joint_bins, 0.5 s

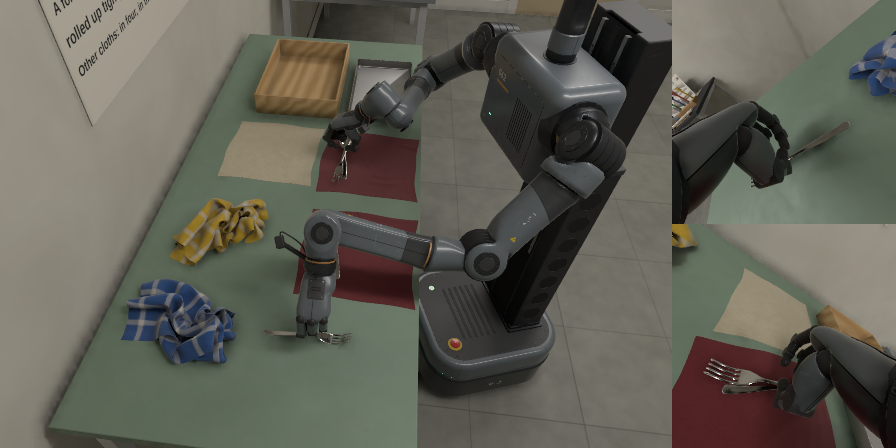R joints 10 49 -35 133 8 -107 90, 465 -246 55, 0 0 -100, 73 -68 0, 8, tips 17 29 108, 25 63 109, 6 44 75, -13 40 66. L joints 37 17 -17 72 -11 -102 85, 660 306 39, 1 0 -100, -30 -95 0, 0, tips 17 -39 108, 24 -51 109, 6 -44 67, -13 -41 59. Torso joints 606. Base. Camera 729 864 963, -15 -66 -73, -98 21 1

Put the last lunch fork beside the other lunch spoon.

128 128 129 129 129 126 127 21 128 128 128 128 128 128 128 128 128 128 128 128 128 128 128 129 128 127 127 0 128 128 128 128 128 128 128 128 129 128 128 129 128 128 128 128
